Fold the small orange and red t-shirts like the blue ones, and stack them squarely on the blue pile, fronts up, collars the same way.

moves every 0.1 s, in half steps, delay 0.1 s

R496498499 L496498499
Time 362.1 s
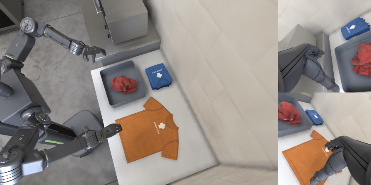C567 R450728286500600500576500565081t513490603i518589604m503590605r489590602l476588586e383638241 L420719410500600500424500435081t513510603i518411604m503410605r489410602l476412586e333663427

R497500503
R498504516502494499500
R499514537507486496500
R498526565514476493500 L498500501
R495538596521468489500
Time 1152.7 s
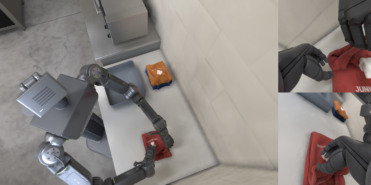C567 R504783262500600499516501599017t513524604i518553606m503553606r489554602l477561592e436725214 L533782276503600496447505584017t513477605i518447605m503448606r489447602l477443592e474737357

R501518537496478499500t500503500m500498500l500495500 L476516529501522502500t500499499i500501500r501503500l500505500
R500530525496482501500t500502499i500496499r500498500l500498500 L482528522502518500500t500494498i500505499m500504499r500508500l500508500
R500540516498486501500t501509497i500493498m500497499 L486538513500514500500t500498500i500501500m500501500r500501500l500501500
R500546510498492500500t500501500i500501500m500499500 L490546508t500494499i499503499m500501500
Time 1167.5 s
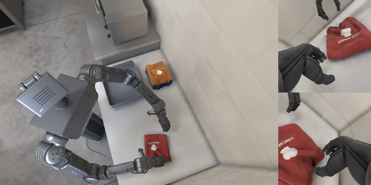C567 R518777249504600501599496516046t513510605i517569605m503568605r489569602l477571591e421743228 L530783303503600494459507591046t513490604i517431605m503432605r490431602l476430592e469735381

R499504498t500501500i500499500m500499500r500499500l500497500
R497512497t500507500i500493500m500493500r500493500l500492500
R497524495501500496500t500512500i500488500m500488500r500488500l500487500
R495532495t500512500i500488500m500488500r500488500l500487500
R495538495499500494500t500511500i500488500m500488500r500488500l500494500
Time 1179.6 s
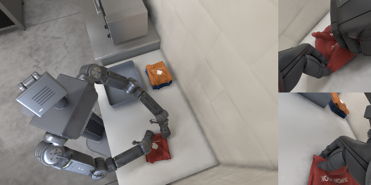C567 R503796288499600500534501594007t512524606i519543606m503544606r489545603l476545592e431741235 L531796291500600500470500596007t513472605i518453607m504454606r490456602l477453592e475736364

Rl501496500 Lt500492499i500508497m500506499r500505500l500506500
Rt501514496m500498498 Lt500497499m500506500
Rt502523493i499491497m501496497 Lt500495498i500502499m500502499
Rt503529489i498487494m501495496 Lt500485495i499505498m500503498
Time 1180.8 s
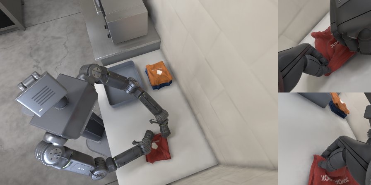C567 R503796288499600500534501594003t511527605i516543606m502542605r489541603l477540592e431741235 L531796291500600500471500596000t513469605i518457606m504456605r490462602l477460592e474736364

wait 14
L500498502t503476490i499512495m500506497r500498500l499499500
L500496502t501491496i501498500m499494500r499492501l497489502
L500494500t501512499i502481500m500483500r499477502l498478501
L500494500t501521499i502477500m500480500r499473500l501474500
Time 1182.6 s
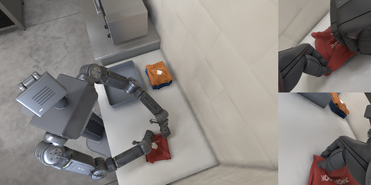C567 R503796288499600500534501594003t512526605i517542606m502542605r489541603l477540592e431741235 L531796291500600500471500596005t513469604i517452606m503450605r489452604l474449594e474736364

L498492500t499524500i501476499m501481500r500480499
L498488500t499514500i501482498m500483499r501489498l502491498
L498478500t500504500i501488497m500492499l501496499
L498468501498500500500i501497499m500499500
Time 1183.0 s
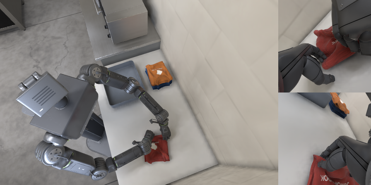C567 R503796288499600500534501594003t512526605i517542606m502542605r489540603l477540592e431741235 L531795291500600500470500596050t512491604i518428605m504430605r489432602l476432592e475736364

L496466507491496496500i500503501
L492474515481492493500i500506502
L491484520475488492500m500501500
L488492522475488492500
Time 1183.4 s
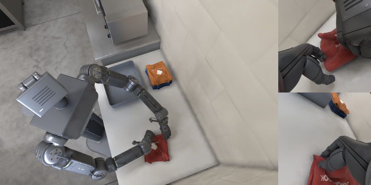C567 R503796288499600500534501594003t512526605i517542606m502542605r489540603l477540592e431741235 L531790292502600495468505595047t513490604i518430605m504431605r489431602l477430592e474736368

L491500518481492493500
L493504513487496495500
L494506507
hold
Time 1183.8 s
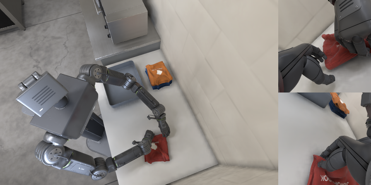C567 R503796288499600500534501594003t512526605i517542606m502542605r489540603l477540592e431741235 L530790295506599485465516592047t513490604i518432605m504431605r489431602l477430592e469738374

hold
hold
hold
L498502500
L499508498
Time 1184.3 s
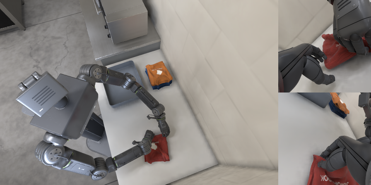C567 R503796288499600500534501594003t512526605i517542606m502542605r489540603l477540592e431741235 L530790295506599484465517592047t513490604i518432605m504431605r489431602l477430592e468739374

L497514497498500500500
L497520495
L495524495
L497524495498500500500
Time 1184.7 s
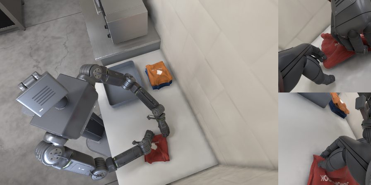C567 R503796288499600500534501594003t512526605i517542606m502542605r489540603l477540592e431741235 L530793294506598483465518592047t513490604i518432605m504431605r489431602l477430592e468739373

L497522495
L497518497
hold
hold
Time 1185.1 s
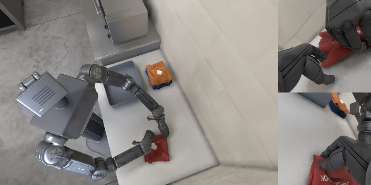C567 R503796288499600500534501594003t512526605i517542606m502542605r489540603l477540592e431741235 L530796294507598483465519592046t513490604i518432605m504431605r489431602l477430592e467740372

hold
Lt500497500i500503500m500502500r500503500l500502500
Lt500495500i500505500m500505500r500505500l500504500
Lr500505500
Lt500496500i500505500m500505500r500505500l500504500
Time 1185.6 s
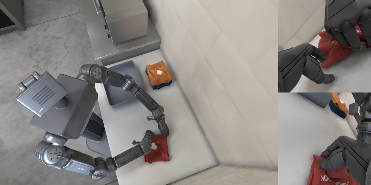C567 R503796288499600500534501594003t512526605i517542606m502542605r489540603l477540592e431741235 L530797294507598483465519592039t513487604i518435606m504435605r489435602l477433592e467740371

Lt500496500i500505500m500505500r500505500l500504500
Lt500496500i500506500m500505500r500505500l500504500
Lt500496500i500506500m500504500r500505500l500504500
Lt500496500i500506500m500504500r500505500l500504500
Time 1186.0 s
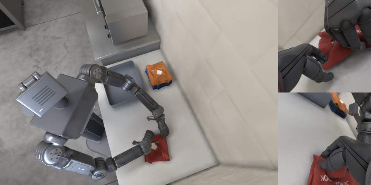C567 R503796288499600500534501594003t512526605i517542606m502542605r489540603l477540592e431741235 L530797294507598483465519592031t513483604i518440606m504440605r489440602l477437592e467740371

Lt500496500i500507499m500504500r500505500l500504500
Lt500496500i500507499m500504500r500505500l500505500
Lt500496500i499507499m500504500r500505500l500505500
Lt500496500m500504500r500505500l500506500
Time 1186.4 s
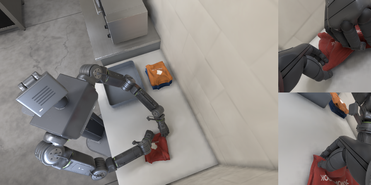C567 R503796288499600500534501594003t512526605i517542606m502542605r489540603l477540592e431741235 L530796294507598483465519592020t513478604i518446605m504445605r489447602l477443592e467740371

Lt500496500i500505500m500504500r500505500l500506500
Lt500495500i500504500m500504500r500505500l500506500
Lt500495500i500505500m500504500r500505500l500506500
Lt500495500i500506500m500505500r500505500l501506500
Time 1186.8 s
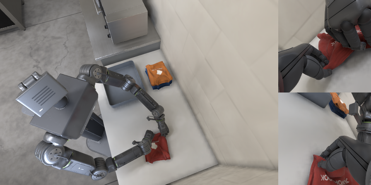C567 R503796288499600500534501594003t512526605i517542606m502542605r489540603l477540592e431741235 L530796294507598482465519592012t513474605i518450606m504449605r489453602l476450592e467740371

Lt500494500i500507500m500505500r500505500l501506500
Lt499494500i500508499m500505500r500505500l500506500
Lt499492499i500509497m500506499r500505500l500505499
Lt500491499i500505498m500507499
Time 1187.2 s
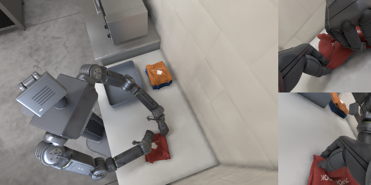C567 R502796288499600500534501594003t512526605i517542606m502542605r489540603l477540592e431741235 L530796294507598482465519592005t513471606i518454607m504453606r489459602l477458592e467740371

Lt500492499m500507499
Lt500493498m500503499
Lt501484495i499507498m500505497
Lt502476491i498512496m500507496
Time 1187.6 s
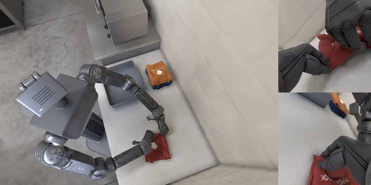C567 R502796288499600500534501594003t512526605i517542606m502542605r489540603l477540592e431741235 L530796294507598482465519592002t512470606i518455606m503455607r489462602l477460591e467740371

Lt503471487i498515494m500509495
L498502500
L499502498
hold
L501502496i501515494
hold
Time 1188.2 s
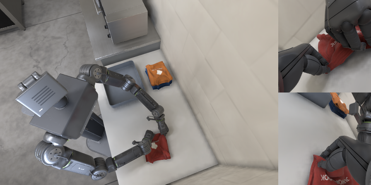C567 R502796288499600500534501594003t512526605i517542606m502542605r489540603l477540592e431741235 L530796293507598483465519592000t511468605i515456606m502455606r489462602l477460591e467740371

L501502496
L499502496
hold
L499502496
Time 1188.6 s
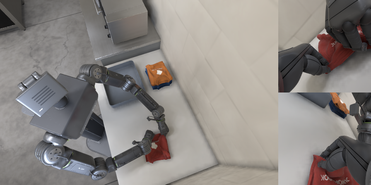C567 R503796288499600500534501594003t512526605i517542606m502542605r489540603l477540592e431741235 L530796293507598482465519592000t511468606i516456606m502456606r489462602l477460591e468740371

hold
hold
hold
hold
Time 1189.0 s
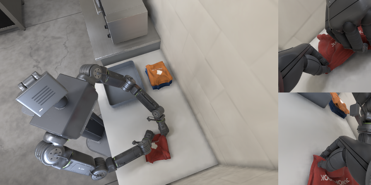C567 R502796288499600500534501594003t512526605i517542606m502542605r489540603l477540592e431741235 L530796293507598482465519592000t511468606i516456606m502456606r489462602l477460591e468740370

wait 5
R498492501 L498492501
R499482506 L499482506
R499470512 L501468513
R500458518500502498500 L502458519500500498500
R503452523 L504452524501500496500
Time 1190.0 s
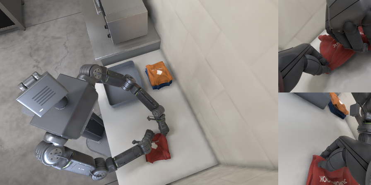C567 R503794289499600500534501594003t512526605i517542606m502542605r489540603l477540592e431740235 L530794294507598483465519592000t511468606i516456606m502456606r489462602l477460591e468739372

R504450528500504498500 L505450528
R506450532502504499500 L509450529501502494500
R510452533502506499500 L511452531
R512452536503504497500e523488508 L513452532503502495500
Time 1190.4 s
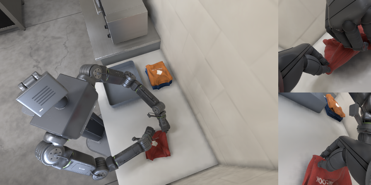C567 R504786294500600500536500593003t512526605i517542606m502542605r489540603l477540592e433740235 L532786298509598483466519592000t511468605i516456606m502456606r489462602l477460591e468738377

R512454536e529482501 L512454534503502495500
R511454538501502496500e531480501 L512454536
R511456538501502496500 L514456536503500495500
R511456538503504497500 L513456538
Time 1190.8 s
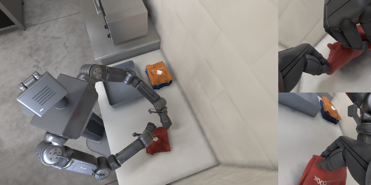C567 R506779299502600501537499593003t512526605i517542606m502542605r489540603l477540592e436738236 L534779303511598485467518593000t511468605i516456606m502456606r489462602l477460591e469735382

R512458536 L514458536503500495500
R510464533503502497500 L512464534
R508472527 L510472527501500496500
R504482516 L504482516
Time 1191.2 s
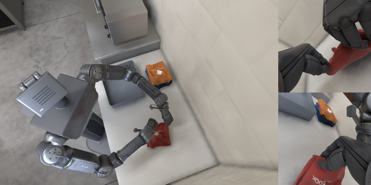C567 R508773306503600502539497592003t512526605i517542606m502542605r489540603l477540592e440736239 L537773310514598486467518593000t511468605i516456606m502456606r489462602l477460591e470731388

hold
L500494502
R498496500
hold
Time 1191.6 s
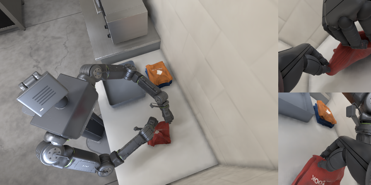C567 R509772307504600502538497592003t512526605i517542606m502542605r489540603l477540592e441735240 L537772311514598486467518593000t511468605i516456606m502456606r489462602l477460591e470731388

hold
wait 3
R501494506500502498500 L501494504
R505490514 L505488512500502498500
R510482527500504498500 L510482525
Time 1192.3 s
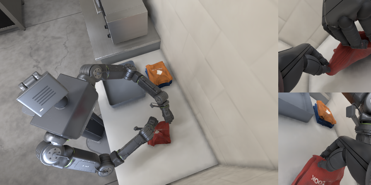C567 R509771307504600502539496592003t512526605i517542606m502542605r489540603l477540592e441735240 L537771311514598486467518593000t511468605i516456606m502456606r489462602l477460591e470731388

R513476538501504496500 L516476535501502496500
R518474546501506496500 L519474542501502496500
R519472548503506497500e530480530 L520472544501504494500
R521472550503506497500e535472525 L520472546
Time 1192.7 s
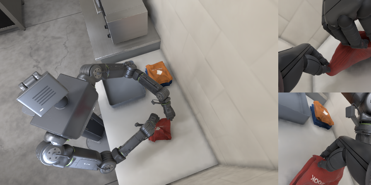C567 R512768313506600502541496591003t512526605i517542606m502542605r489540603l477540592e443734244 L540768316516598486469518593000t511468605i516456606m502456606r489462602l477460591e471729391

R521472550503506497500e538464520 L521472548501504494500
R519474548e541460518 L521474548
R519476550501502496500e542456521 L521476550501500494500
R519476550501500496500e542454523 L520478552499496494500
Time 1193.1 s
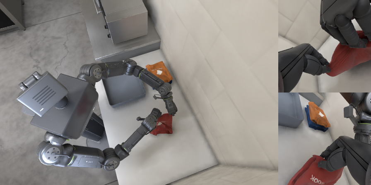C567 R516764322507600503543494590003t511526605i517543606m502542605r489540603l477540592e451728248 L544764325519597486471519594000t511468605i516456606m502456606r489462602l477460591e471725396

R519478550e541452526 L520478552
R519478548502498499500e538452530 L518478554499496494500
R520480546502498499500e536452531 L518478552501496496500
R515482539e530458530 L514484545501496496500
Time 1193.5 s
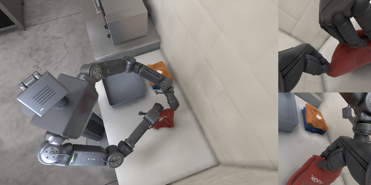C567 R520761330508600504542493590003t511526605i517543606m502542605r489540603l477540592e457720252 L548760333522597486470520593000t511468605i516456606m502456606r489462602l477460591e470722400

R511486531e522466526 L512488536
R506490518500500498500 L507492522
hold
L498496501500500498500
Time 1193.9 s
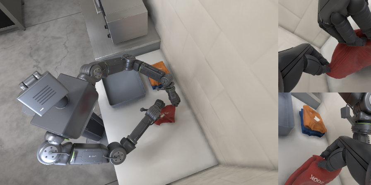C567 R521759334508600504542493590003t511526605i517543606m502542605r489540603l477540592e459717255 L549759338522597487469520593000t511468605i516456606m502456606r489462602l477460591e470721401

hold
L496498499
hold
hold
L499498498
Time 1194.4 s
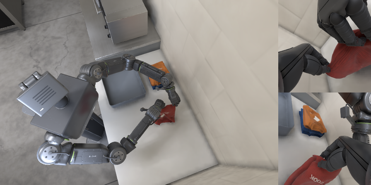C567 R521759334509600504542492590003t511526605i517543606m502542605r489540603l477540592e459716255 L549759338523596487469520593000t511468605i516456606m502456606r489462602l477460591e469721402

R497498495 L497498495 B500500501
R496498491 L498498489 B500501502
R497498487500502500500 L498498485500502500500 B500502504
R496498483 L497498479 B501503506
R496498476500504500500 L496498474500504500500 B501503508
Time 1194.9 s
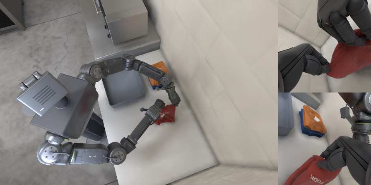C567 R521759334509600504542492591003t511526605i517543606m502542605r489540603l477540592e460716255 L550759338523596487468520593000t511468605i516456606m502456606r489462602l477460591e469721402

R495498470500504500500 L495498468500504500500 B501504509
R494498466500506500500 L497498460500506500500 B501504510
R493498459500506500500 L494496455500506500500 B501505512
R494498457500508500500 L496498450500506500500 B501506514
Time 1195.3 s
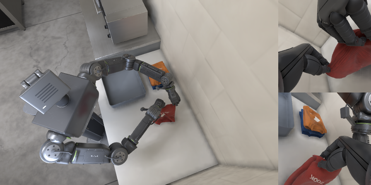C567 R522759335509600504541492591003t511526605i517543606m502542605r489540603l477540592e461717254 L550759339523596487468520593000t511468605i516456606m502456606r489462602l477460591e470722403

R495500452500508500500 L495498445500508498500 B501507515
R494498449500508500500 L496498441500508498500 B501507516
R495498443500508500500 L495498435500510498500 B502507517
R493498436500510500500 L495496429500510500500 B502508518
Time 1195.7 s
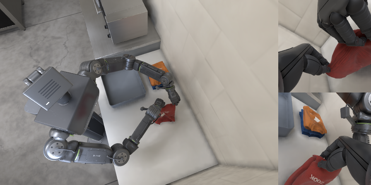C567 R521759336509600504541492591003t511526605i517543606m502542605r489540603l477540592e464719253 L549759340523596487468520593000t511468605i516456606m502456606r489462602l477460591e470724404

R494498433500510500500 L494498422500510500500 B502508520
R492498430500512500500 L495498420500510500500 B501509521
R492498430500512500500 L493498418500510500500 B502509522
R491498426500512500500 L494496414500512500500 B502510522
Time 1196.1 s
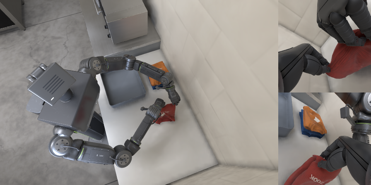C567 R522759336509600505541492591003t511526605i517543606m502542605r489540603l477540592e467721251 L550759340523596487468520592000t511468605i516456606m502456606r489462602l477460591e470726405

R492498424500512500500e481500434 L495498410500512500500 B502510523
R493498418500512500500 L496498406500514500500 B502510524
R491498418500512500500 L494498406500512498500 B502510525
R492498416500514500500 L493496404500514498500 B502511526
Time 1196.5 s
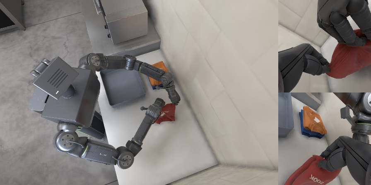C567 R522759336509599505541492591003t511526605i517543606m502542605r489540603l477540592e470721249 L550759340523597487467520592000t511468605i516456606m502456606r489462602l477460591e471727405

R490500413500514500500 L493496402500514498500 B502511526
R490500413500514500500 L493496402500514500500 B502511526
R492500414500514500500 L494498400500514500500 B502511526
R493498412500514500500 L494498398500514500500 B502512526
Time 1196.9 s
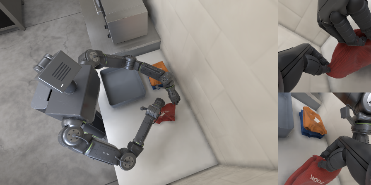C567 R521759336509599505541492591003t511526605i517543606m502542605r489540603l477540592e473722248 L550759341523597488468520593000t511468605i516456606m502456606r489462602l477460591e471728406

R493498412500514502500 L492498397500514500500 B503512526
R493498412498514501500 L494498400500514498500 B503511526
R492498414498514501500 L494498400500512498500 B502511526
R490500413500514500500 L494498400500512498500 B502511526
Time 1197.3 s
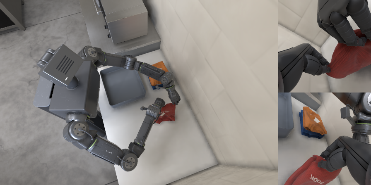C567 R522759336509600505541492591003t511526605i517543606m502542605r489540603l477540592e475721247 L550759341523597488468519593000t511468605i516456606m502456606r489462602l477460591e471727406

R490498415500512500500 L493496402498512500500 B502511525
R491498418500512500500 L492496405498514500500 B502510525
R493498420500512500500 L494496408498514500500 B502510524
R493500420500512500500 L493498410500512500500 B502510524
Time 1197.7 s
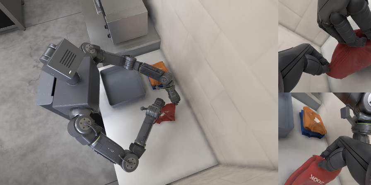C567 R522759336509600505541492591003t511526605i517543606m502542605r489540603l477540592e475719246 L550759340523596488467520592000t511468605i516456606m502456606r489462602l477460591e470727405

R492500424500512500500 L495498412500512500500 B502510523
R493500426498512500500 L494498416500512498500 B502510522
R492498430498512500500 L493498418500512498500 B502509521
R494498433498512500500 L494498422500510500500 B502509520
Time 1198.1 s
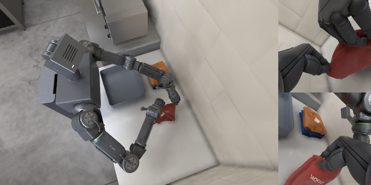C567 R522759336509600505540492591003t511526605i517543606m502542605r489540603l477540592e476716246 L550759340523596488468520593000t511468605i516456606m502456606r489462602l477460591e470725404

R495498437500510500500 L495496427500510500500 B501508519
R494498441500510500500 L496496433500510500500 B501508518
R495498445500510500500 L495498437 B501507516
R493498451500508500500 L495498443500508498500 B502506515
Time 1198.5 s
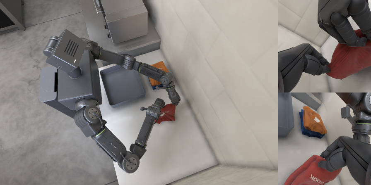C567 R522759335509600505541492591003t511526605i517543606m502542605r489540603l477540592e477713245 L550759340523597488468519593000t511468605i516456606m502456606r489462602l477460591e469723403

R494500455500508500500 L496498448500508498500 B501505514
R496500458500506500500 L495498452 B501505513
R494498464500506500500 L494498457498506500500 B501505511
R494496468500506500500 L494496466 B501504509
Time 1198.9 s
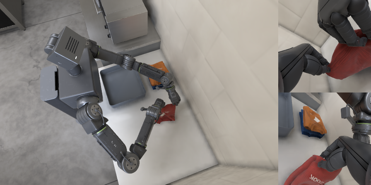C567 R522759335509600505541492591003t511526605i517543606m502542605r489540603l477540592e477709245 L550759339523596488468519593000t511468605i516456606m502456606r489462602l477460591e469721401

R496498474 L497498470498504500500 B501503507
R497500479 L497498477500504500500 B501503506
R498500483498502500500 L497498481 B500502505
R497498489 L497498489
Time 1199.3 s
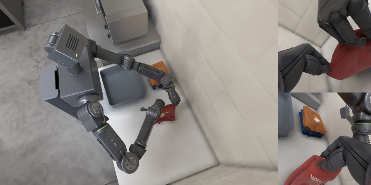C567 R522759334509600505541492591003t511526605i517543606m502542605r489540603l477540592e477707245 L550759338523596487468520593000t511468605i516456606m502456606r489462602l477460591e469720401

R495496495500502500500
hold
hold
L498498501
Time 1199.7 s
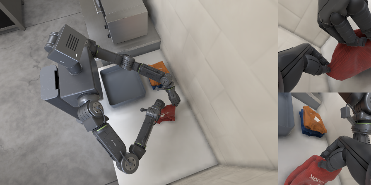C567 R521759334509600505541492591003t511526605i517543606m502542605r489540603l477540592e476706244 L549759338523596487468520593000t511468605i516456606m502456606r489462602l477460591e468719400

hold
hold
hold
hold
hold
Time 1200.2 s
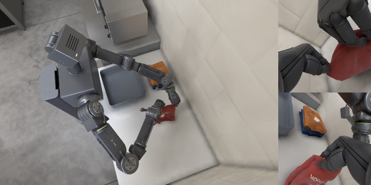C567 R521759334509600505542492591003t511526605i517543606m502542605r489540603l477540592e476706244 L549759338523596487468520593000t511468605i516456606m502456606r489462602l477460591e468719400

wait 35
R500496508 L500496510
R503494519500498500500 L503494519500498500500e507490512
R510490533500496500500 L510490535500496500500e510484525
R514486545 L515486547e510478535
R517482549500494498500 L517482556500494500500e513476540
